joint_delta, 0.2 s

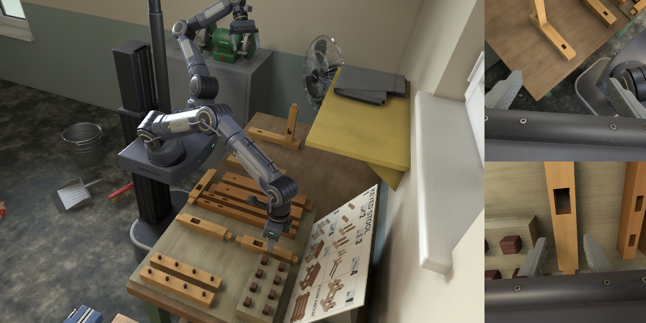R joints 2 58 -40 46 15 74 153, 617 -407 78, 0 0 -100, -1 100 0, 47. L joints -32 -49 -28 96 -16 101 -49, 193 385 377, 43 -44 -79, -71 -71 0, 110. Torso joints 469. Base. Camera 733 -1076 928, -26 74 -62, 92 38 5

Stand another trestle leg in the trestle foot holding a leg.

R508520505503505477499500 B500500500
